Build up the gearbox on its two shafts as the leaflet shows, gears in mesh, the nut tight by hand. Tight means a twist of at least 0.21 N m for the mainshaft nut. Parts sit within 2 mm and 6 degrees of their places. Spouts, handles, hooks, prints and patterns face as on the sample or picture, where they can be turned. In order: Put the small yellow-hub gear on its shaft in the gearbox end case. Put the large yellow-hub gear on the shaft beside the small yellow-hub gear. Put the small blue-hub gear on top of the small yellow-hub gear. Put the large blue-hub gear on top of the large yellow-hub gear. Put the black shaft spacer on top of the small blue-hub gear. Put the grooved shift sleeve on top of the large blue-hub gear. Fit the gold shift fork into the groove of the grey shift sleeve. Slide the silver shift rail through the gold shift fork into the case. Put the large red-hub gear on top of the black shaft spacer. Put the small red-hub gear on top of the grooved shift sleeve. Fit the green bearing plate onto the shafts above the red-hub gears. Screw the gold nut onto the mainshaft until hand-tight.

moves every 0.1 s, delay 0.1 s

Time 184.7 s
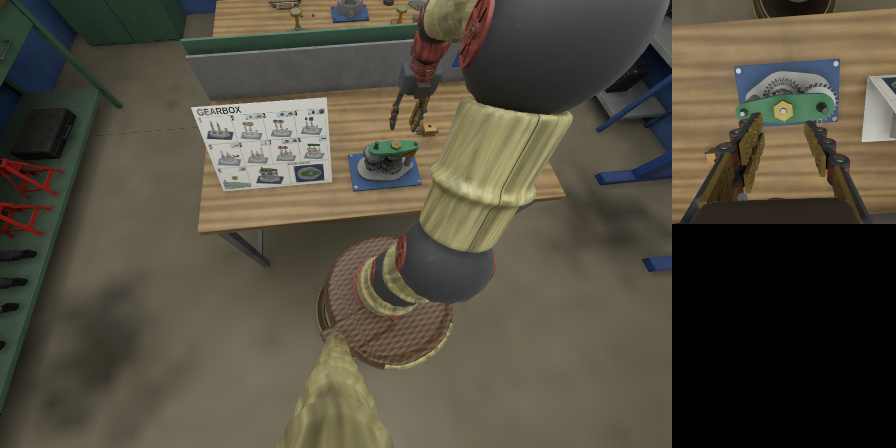C569 R550649389499600500400499491050e538532296

hold
hold
hold
hold
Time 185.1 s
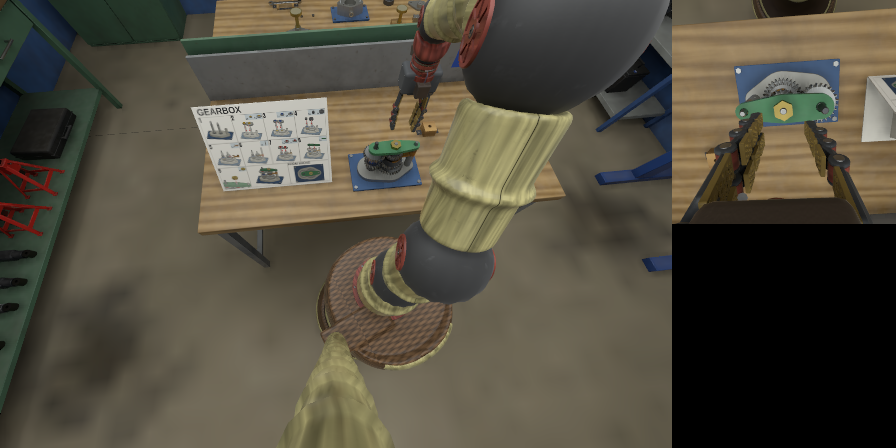C569 R550649389499600500400499491050e538532296

done
